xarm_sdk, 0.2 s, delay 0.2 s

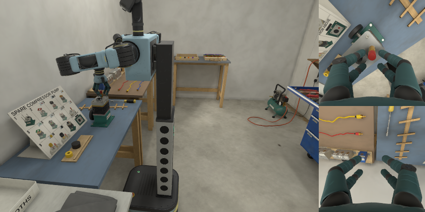R 369 -410 326, 32 -19 -93, 2 98 -19, 44, tips 19 -30 131, 19 30 131, -19 30 131, -19 -30 131. L 331 -38 209, 0 0 -100, -67 -74 0, 27, tips 18 22 131, 19 -21 131, -19 -21 131, -19 21 131. Base. Camera -204 1111 667, 11 -90 -42, -99 -12 0
right.set_servo_cartesian([369.2, -410.4, 326.0, -168.4, 18.7, -177.6])
right.set_gripper_position(332)
right.move_thumb(18.8, -29.9, 130.7)
right.move_index(18.6, 29.9, 131.2)
right.move_middle(-18.6, 29.6, 131.0)
right.move_ring(-18.6, -30.2, 131.1)
left.set_servo_cartesian([330.8, -37.6, 209.1, -180.0, 0.0, -42.3])
left.set_gripper_position(203)
left.move_thumb(18.1, 21.7, 130.6)
left.move_index(18.6, -21.2, 131.2)
left.move_middle(-18.6, -21.0, 130.7)
left.move_ring(-18.6, 21.4, 130.9)
base.move(0.0, 0.0, 0.0)

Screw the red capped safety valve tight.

right.set_servo_cartesian([369.2, -410.6, 325.9, -168.4, 18.7, -177.6])
right.set_gripper_position(334)
right.move_thumb(18.8, -30.5, 130.7)
right.move_index(18.6, 30.2, 131.2)
right.move_middle(-18.6, 29.8, 131.0)
right.move_ring(-18.6, -30.3, 131.1)
left.set_servo_cartesian([327.2, -56.1, 208.4, -179.9, 0.2, 18.6])
left.set_gripper_position(205)
left.move_thumb(18.1, 22.1, 130.6)
left.move_index(18.6, -21.1, 130.9)
left.move_middle(-18.6, -20.8, 130.9)
left.move_ring(-18.6, 21.3, 131.0)
base.move(0.1, -0.1, 0.0)
